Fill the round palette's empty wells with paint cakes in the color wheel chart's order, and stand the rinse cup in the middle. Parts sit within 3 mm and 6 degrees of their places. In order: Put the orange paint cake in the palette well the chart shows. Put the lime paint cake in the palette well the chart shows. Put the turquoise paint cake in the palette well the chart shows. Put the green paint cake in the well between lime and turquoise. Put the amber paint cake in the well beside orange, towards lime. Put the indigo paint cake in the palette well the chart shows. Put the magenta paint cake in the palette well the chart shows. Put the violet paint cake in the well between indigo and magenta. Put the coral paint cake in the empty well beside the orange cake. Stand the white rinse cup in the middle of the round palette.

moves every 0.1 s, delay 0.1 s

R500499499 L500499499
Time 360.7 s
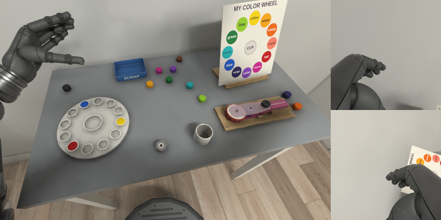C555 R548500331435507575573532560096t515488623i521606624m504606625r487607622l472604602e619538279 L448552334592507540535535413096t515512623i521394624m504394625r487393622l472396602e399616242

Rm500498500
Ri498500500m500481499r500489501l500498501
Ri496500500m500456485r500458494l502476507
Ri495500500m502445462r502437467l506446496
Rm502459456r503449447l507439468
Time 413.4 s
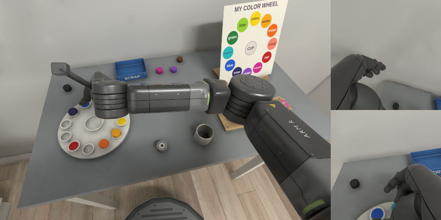C555 R442596333431571510515500599032t515514625i515578626m506544571r490541563l478540556e550573308 L401540319552571548568500427096t515512623i521394624m504394625r487393622l472396602e364563231

R546490531500514499500r500500502e526494502
R547493532500513499500r500500502e527495500
R547497532500513499500r500499501e527497499
R546500531500513499500e525498498
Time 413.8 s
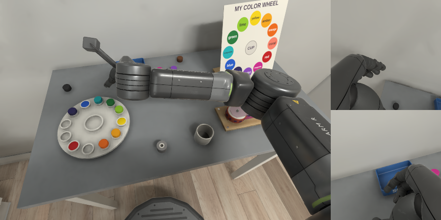C555 R461592346435573524535500594031t515515625i515578626m506543574r490541565l479539559e561570308 L401540319552571548568500427096t515512623i521394624m504394625r487393622l472396602e364563231

R546504531499514499500e523500497
R546507531499515499500e521502496
R546511531500516499500e518504495
R543517529500517499500e512506496
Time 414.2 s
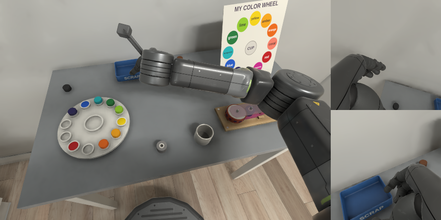C555 R480594360442574536553500585031t515515625i515578626m506543574r490540566l479539559e571570307 L400540319552571548568500427096t515512623i521394624m504394625r487393622l472396602e364563231

R539520527500517499500e507508496
R527522520500513499500e502509497
R517518514500508500500
R507511506500503500500
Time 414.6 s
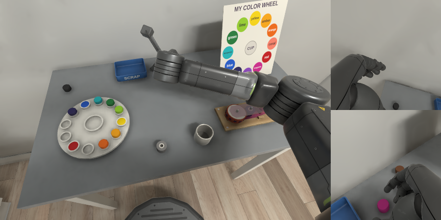C555 R497603373453574548571500570031t515515625i515578626m506543574r490540566l479539559e575574305 L400540319552571548568500427096t515512623i521394624m504394625r487393622l472396602e364563230

hold
hold
hold
hold
R499504501t500503500i500496500
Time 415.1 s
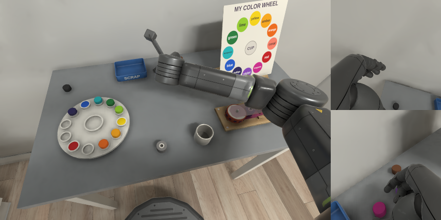C555 R498605374454574548572500569031t515515625i515578626m506543574r490540566l479539559e575575305 L400540319552571548568500427096t515512623i521394624m504394625r487393622l472396602e364563231

R497510503t500509500i500490500
R496512503t500512500i500486500
R497509502t500512500i501486500
R499506500t500511500i501492500
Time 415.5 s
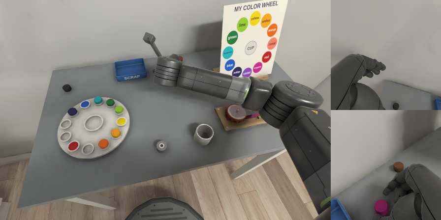C555 R496609375454574548572500569020t515522625i515570626m506543574r490540566l479539559e573576305 L400540319552571548568500427096t515512623i521394624m504394625r487393622l472396602e364563231

R501502499t500502499i501494498
Rt500506498i501490497m500500499r500500499l500501499
Rt500511496i502485495m500500497r500500497l500500497
Rt501514496i502485495l501500497
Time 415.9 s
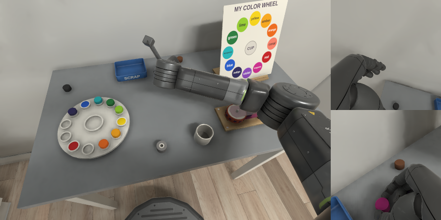C555 R496610375454574548572500569011t516527624i516562625m506543574r490540566l479539559e573577305 L400540319552571548568500427096t515512623i521394624m504394625r487393622l472396602e364563231

Rt501515496m500500497r500500497l501501497
R500498498m500500497r500500497l501501498
R499492492500499500500m500500497l500500498
R497486482500496501500m500500497r500500497l500500498
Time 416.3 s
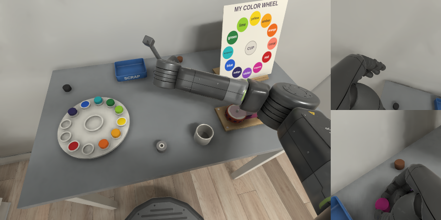C555 R496610375454574548572500569010t516528624i516561625m507544570r490540562l479540555e573577305 L400540319552571548568500427096t515512623i521394624m504394625r487393622l472396602e364563231

R492481470500491501500e512492500
R485480459500485500500m500500497r500501497l500501498e513491500
R479482455500483500500e508494500
R473485454500482500500m500500497r500501498l500501498e501497500
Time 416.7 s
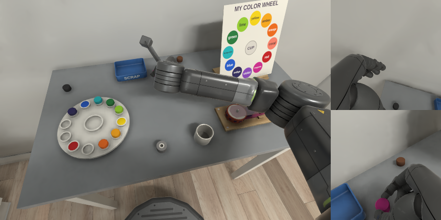C555 R491603361447574540560500580010t516528624i516561625m507544566r490540558l478540553e578574304 L400540319552571548568500427096t515512623i521394624m504394625r487393622l472396602e364563231

R468488456500482500500e494497502
R465490458500483500500e487497504
R462492460500484500500m500501499r500501499l500501499e481499505
R460493462500484500500e476500505
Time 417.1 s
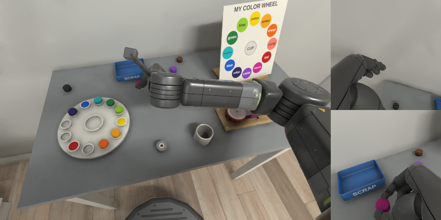C555 R478599345439574528542500591010t516528624i516561625m507544564r490541557l478541551e575574305 L400540319552571548568500427096t515512623i521394624m504394625r487393622l472396602e364563231

R458495463500484500500e473500505
R457497464500484501500r499502499e470500504
R457499465500485501500e469501503
R456501466500485500500e467501502
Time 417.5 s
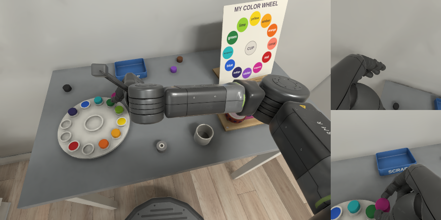C555 R458597327434574512518500598010t516528624i516561625m507545563r490543556l478542550e561574307 L400540319552571548568500427096t515512623i521394624m504394625r487393622l472396602e364563231

R456502465500483500500e467501500
R457504466500482500500e469502498
R459506466500482500500e471503497
R462508467500483501500e472503496
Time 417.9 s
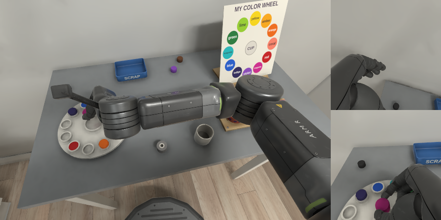C555 R442599314434575498496500600010t516528624i516561625m507545563r489543556l478542550e551574307 L401540319552571548568500427096t515512623i521394624m504394625r487393622l472396602e364563231

R472509473500487501500
R482509481500492501500
R492506489
R498502495500499500500
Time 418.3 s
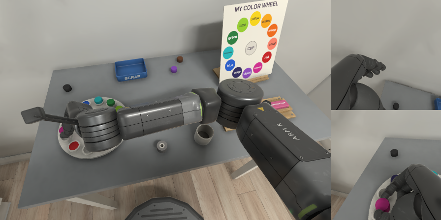C555 R429603303435574485477500597010t516528624i516561625m507545563r489543556l478542550e542576306 L401540319552571548568500427096t515512623i521394624m504394625r487393622l472396602e364563231

hold
R501498500
hold
R501500500
R501503500
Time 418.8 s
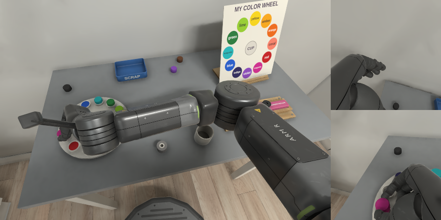C555 R428603302435574484476500597010t516528624i516561625m507545563r489543556l478542550e542576305 L401540319552571548568500427096t515512623i521394624m504394625r487393622l472396602e364563231

R501504500
R501504500
R501505499
R501505499
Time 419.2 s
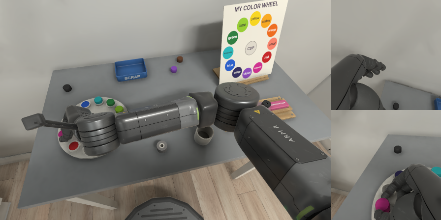C555 R428606302435574484476500597010t516528624i516561625m507545563r489543556l478542550e542578305 L401540319552571548568500427096t515512623i521394624m504394625r487393622l472396602e364563231

hold
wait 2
Rt500508498i501493498
Rt501500500i500499500
R501499500500501500500t500499500i500501500
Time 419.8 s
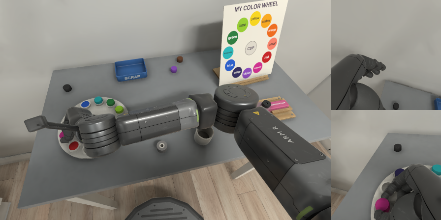C555 R428607302435574484476500597011t516527624i516561625m507545563r489543556l478542550e542579305 L401540319552571548568500427096t515512623i521394624m504394625r487393622l472396602e364563231

Rt500498500i500502500
R501498499t500498500i500502500
R502497500t500498500i500503500
R507492504500502500500t500493500i500510500m500500502r500498504l501499503
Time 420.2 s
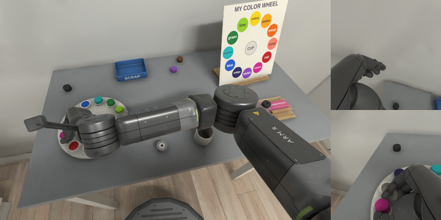C555 R428607302435574485477500597015t516524624i516564626m507545563r489543556l478542550e542579305 L401540319552571548568500427096t515512623i521394624m504394625r487393622l472396602e364563231

R514486510500504500500t500489500i500514500m500499507l500499503e509490505
R525483520500507500500t499491500m500498508r500498507l501498506e518488507
R535484528500510499500t499496500m500499507r500500504l500499503e527489507
R541487534500511499500m499500504r500500504e532492505
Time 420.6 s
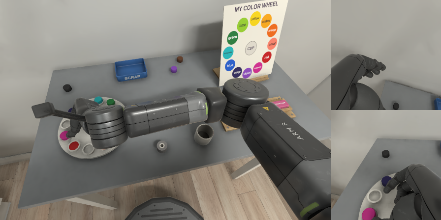C555 R437601310434575491487500599031t515514624i516578626m507543571r490541562l478540556e549575307 L401540319552571548568500427096t515512623i521394624m504394625r487393622l472396602e364563231

R543489535500511499500i499501500m499501503l501499503e535492504
R544492536500510499500r500500502e537493502
R544493536500509499500m500500501r500500502e537493500
R544494536500508499500l500500502e537494497
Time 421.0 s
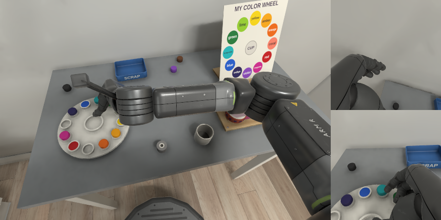C555 R455597326435576501502500600032t515515624i515579626m506544574r490541565l479539559e565572308 L401540319552571548568500427096t515512623i521394624m504394625r487393622l472396602e364563231

R543495535501508500500r500499501l500500501e535494495
R543497535500508500500e534494494
R543498536500508499500e532495493
R543499536500508499500e529496492
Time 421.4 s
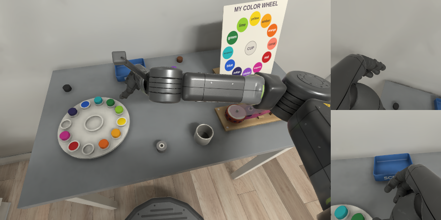C555 R473597341436576508513500599031t515515624i515579626m506543574r490540566l479539560e579569305 L400540319552571548568500427096t515512623i521394624m504394625r487393622l472396602e364563231

R543500536500508499500e528496491
R545502537500509499500e526496491
R543502535500509500500e523497491
R543504535500509500500e519498491
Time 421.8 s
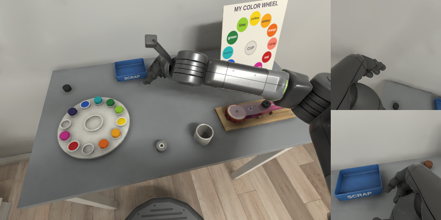C555 R489597355438577515524500597031t515515624i515579626m506543574r490540566l479539560e588568302 L400540319552571548568500427096t515512623i521394624m504394625r487393622l472396602e364563231

R544506536500510499500e516499492
R542509535500512499500e512501494
R539511533500512499500e507503496
R528512525500509499500e503504497
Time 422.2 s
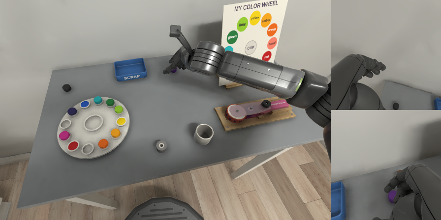C555 R506601370441577524538501592031t515515624i515579626m506543574r490540566l479539560e595567299 L400540319552571548568500427096t515512623i521394624m504394625r487393622l472396602e364563231

R518512517500506500500e500504498
R508508508
hold
hold
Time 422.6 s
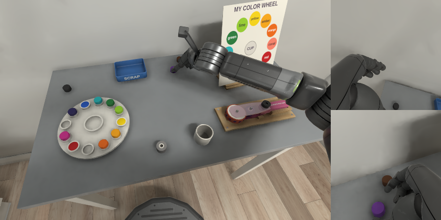C555 R513605377443578528545501590031t515515624i515579626m506543574r490540566l479539560e596569298 L400540319552571548568500427096t515512623i521394624m504394625r487393622l472396602e364563231

hold
R498505500501500499500t500506500i500494500
R495510501t500511500i500488500
R494512501t500512500i500487500
R497509500t500511500i501487500
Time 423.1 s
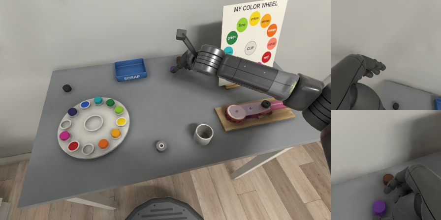C555 R512608377444578528544500590024t515520625i515574626m506543574r490540566l479539560e594571298 L400540319552571548568500427096t515512623i521394624m504394625r487393622l472396602e364563231

R499506499t500509500i500493500
Rt500504500i500495500
Rt500502499i500494498
Rt501507497i502488496m500500498r500500498l500501498
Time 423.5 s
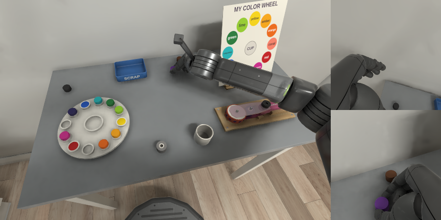C555 R511610378444578528544499590010t515529625i515565626m506543574r490540566l479539560e593572299 L400540319552571548568500427096t515512623i521394624m504394625r487393622l472396602e364563231

Rt501513496i503485495m500500497r500500497l501500497
Rt500515496m500500497l501501497
R500498499t500516496m500500497r500500497l501501497
R496491495501498500500i501486496m500500497r500500497
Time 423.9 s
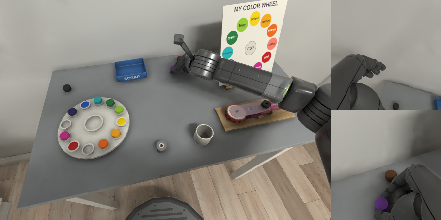C555 R511610377444578528545500590010t516528624i516562625m506543571r490540563l479539557e593572298 L400540319552571548568500427096t515512623i521394624m504394625r487393622l472396602e364563231

R489483491501494500500m500500497l500500498
R479477484500489500500t502514496m500500497r500501497l500500498
R471476477500484500500e498486505
R463477472500481500500m500500497r500501497l500501498e495486506
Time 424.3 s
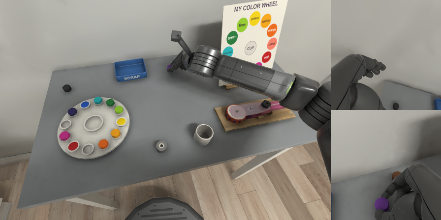C555 R504604372441578522534499594009t515528624i515562626m506544567r490541560l479540554e593568300 L400540319552571548568500427096t515512623i521394624m504394625r487393622l472396602e364563231

R460481470500481500500e491489507
R457484467500481500500m500500497r500501498l500501498e486492509
R457486466500483500500e483494509
R456488466500484500500e479495510
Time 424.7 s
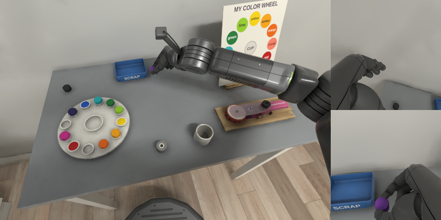C555 R489597361438578508511499599009t515528624i515562626m506544565r490541557l478541552e590565302 L400540319552571548568500427096t515512623i521394624m504394625r487393622l472396602e364563231

R456490467500484501500m500501499r500501499e477495510
R455493466499484500500
R456495466499485500500
R455497466500485500500
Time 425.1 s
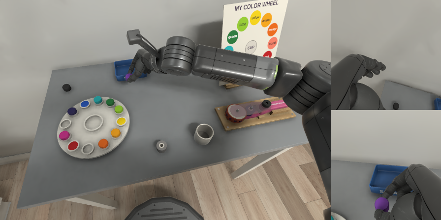C555 R467593345438578491485500599010t515528624i515562626m506545563r490543556l478541551e577563307 L400540319552571548568500427096t515512623i521394624m504394625r487393622l472396602e364563230

R455499465500485501500e467499507
R455501466500484501500e466498505
R455503466500483500500e463499504
R456506467500483500500e462502502
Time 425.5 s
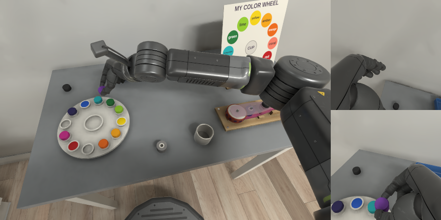C555 R451593332441578479466500594010t515528624i515562626m506545563r490543556l478541551e566563309 L400540319552571548568500427096t515512623i521394624m504394625r487393622l472396602e364563230

R457509467500481500500e461503501
R460512470500481500500e463504498
R464515474500481501500e464506496
R474516480500486501500
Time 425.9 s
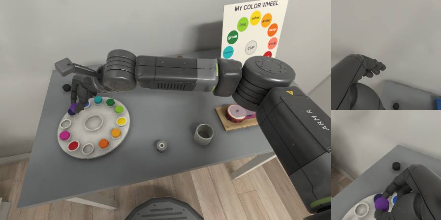C555 R433598318449578464442500582010t515528624i515562626m506545563r490543556l478541551e551564310 L401540319552571548568500427096t515512623i521394624m504394625r487393622l472396602e364563230

R483516486500492501500
R493510493501497500500
R499503497501499500500
hold
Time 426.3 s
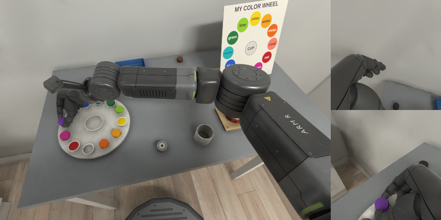C555 R424604312455578457431500572010t515528624i515562626m506545563r490543556l478541551e543567308 L401540319552571548568500427096t515512623i521394624m504394625r487393622l472396602e364563231

hold
R501499500
hold
R501501500t500514496
R501503500
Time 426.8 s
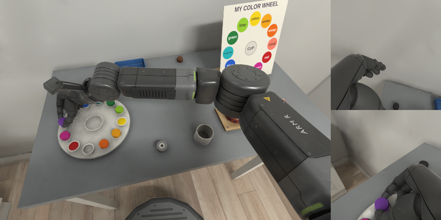C555 R424605312455578457431500572010t515528624i515562626m506545563r490543556l478541551e543567308 L401540319552571548568500427096t515512623i521394624m504394625r487393622l472396602e364563231

R501504500
R501504499
R501503499
hold
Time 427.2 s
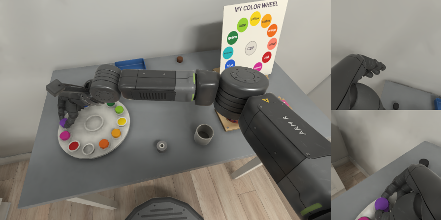C555 R424607312455578457431500572010t515528624i515562626m506545563r490543556l478541551e542568308 L401540319552571548568500427096t515512623i521394624m504394625r487393622l472396602e364563231

hold
hold
Rt500507498i501493498
Rt501500500i500499500
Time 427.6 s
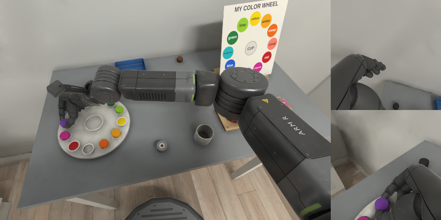C555 R424607312455578457431500572010t514528624i515562626m506545563r490543556l478541551e542569308 L401540319552571548568500427096t515512623i521394624m504394625r487393622l472396602e364563231

R501499499t500499500i500501500
Rt500499500i500502500
R501498499500501500500t500498500i500502500
R502496499t500498500i500503500
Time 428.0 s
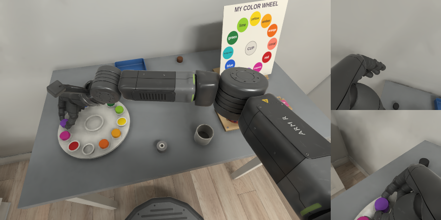C555 R424607312455578457431500573013t515526624i515564626m506545563r490543556l478541551e542569308 L401540319552571548568500427096t515512623i521394624m504394625r487393622l472396602e364563231

R506489500500502500500t500492500i500509500m500500503r500499502l500500502
R513480501499503501500t500488500i500513499m500500505r500498506l500499503
R526472502499507501500t501484500i500516499m500498508l501497504
R539469504499511501500t501483500i500517500m500499507r500499503l501498505e538486506
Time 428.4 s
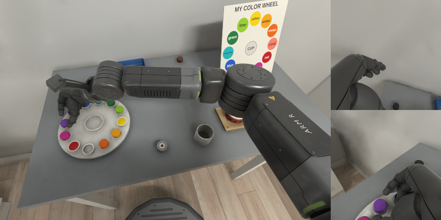C555 R430600313452578459436500577031t515514625i515578625m506544568r490541561l478540554e549566309 L401540319552571548568500427096t515512623i521394624m504394625r487393622l472396602e364563231

R548470505499512502500t500482500i500517500m500500505r500500502l500500503e546487504
R553475506498511502500t500483500i500517500m500501503r500500502l500500503e550491500
R555480506498511502500t500485498i500516498m500500502e552495495
R557485506498511501500i500511498r500500502e553497491
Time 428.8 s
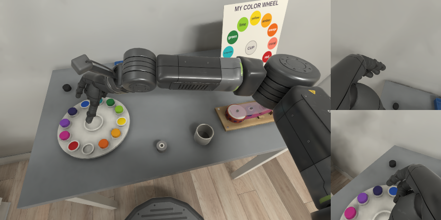C555 R447590316444576466448500585061t515495625i515598626m506544573r490541563l478539558e563562310 L401540319552571548568500427096t515512623i521394624m504394625r487393622l472396602e364563230

R558489506499511501500t500495499r500500502l501500501e553499487
R558493506499512502500r500500502e553500483
R557496506498513502500l500500501
R555500505498513502500
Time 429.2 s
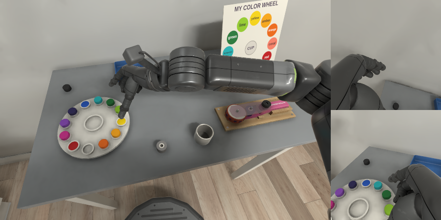C555 R470586319437574476464499593071t515488623i515605624m506543574r490540565l479539559e586562304 L400540319552571548568500427096t515512623i521394624m504394625r487393622l472396602e364563231

R544501504499510502500
R532502503500506501500
R516501501500503500500
R505501500
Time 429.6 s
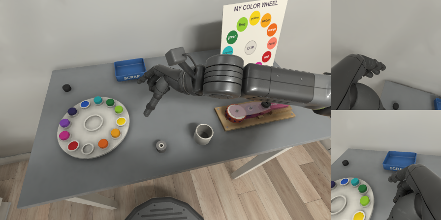C555 R486586321432572484476500597071t515488623i515605624m506543574r490540566l478539560e602563295 L400540319552571548568500427096t515512623i521394624m504394625r487393622l472396602e364563231

R501500499
hold
hold
B499494505
B497484513
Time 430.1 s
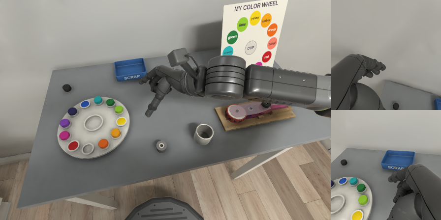C555 R487587321433572484477500597071t515488623i515605624m506543574r490540566l478539560e603564294 L400540319552571548568500427096t515512623i521394624m504394625r487393622l472396602e364563231

B496472522
B495461531
B494451539
B492443545
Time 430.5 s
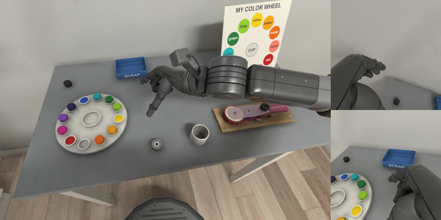C555 R488587321433572484477500597071t515488623i515605624m506543574r490540566l478539560e605564294 L401540319552571548568500427096t515512623i521394624m504394625r487393622l472396602e365562231

B492438549
B492435551
B492434552
B492435552
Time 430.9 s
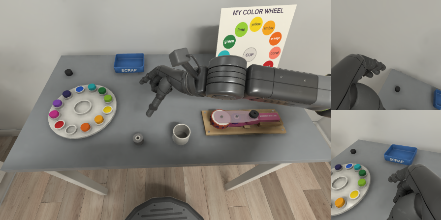C555 R487587321433572484477500597071t515488623i515605624m506543574r490540566l478539560e605564296 L401540319552571548568500427096t515512623i521394624m504394625r487393622l472396602e367563228

B493437550
B493442546
B494451539
B494459532
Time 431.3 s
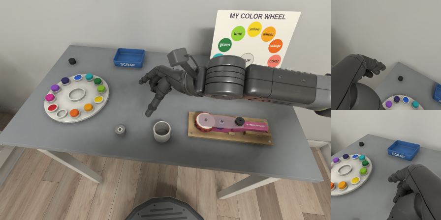C555 R487587321432572484477500597071t515488623i515605624m506543574r490540566l478539560e602564295 L400540319552571549568500427096t515512623i521394624m504394625r487393622l472396602e363563231

B495469524
B497480516
hold
hold
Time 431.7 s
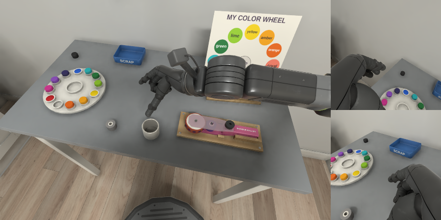C555 R486587321432572484477500597071t515488623i515605624m506543574r490540566l478539560e602564295 L400540319551571549568500427096t515512623i521394624m504394625r487393622l472396602e362563231

hold
hold
hold
hold
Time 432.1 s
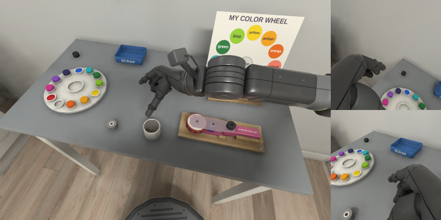C555 R487587321433572484477500597071t515488623i515605624m506543574r490540566l478539560e604564294 L400540319552571548568500427096t515512623i521394624m504394625r487393622l472396602e364563231

hold
hold
hold
R512498499t500510501i500495501
